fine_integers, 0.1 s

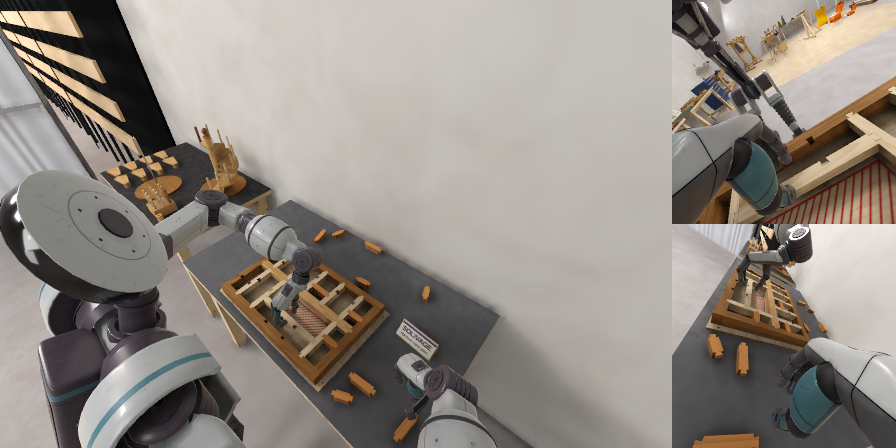R 527 -409 900, 0 0 -100, 47 88 0, 33, tips 21 31 153, 34 84 154, 9 84 154. L 454 74 875, 0 1 -100, 100 2 0, 33, tips 21 -31 153, 34 -84 155, 9 -84 154. Base. Camera 135 -567 1848, 54 57 -63, 69 -72 -6
52663,-40891,90001,7557,30460,46,3255,2149,3136,15316,3399,8438,15430,921,8425,15400,45364,7436,87452,-21929,-22311,-102,3342,2078,-3063,15300,3362,-8442,15462,896,-8447,15422,0,0,0

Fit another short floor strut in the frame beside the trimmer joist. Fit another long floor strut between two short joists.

50218,-42434,88901,5022,31058,117,3300,2143,3145,15316,3397,8441,15427,919,8356,15399,44634,3171,88752,-21237,-22969,-96,3332,2083,-3153,15302,3360,-8473,15461,893,-8478,15420,5,10,-2
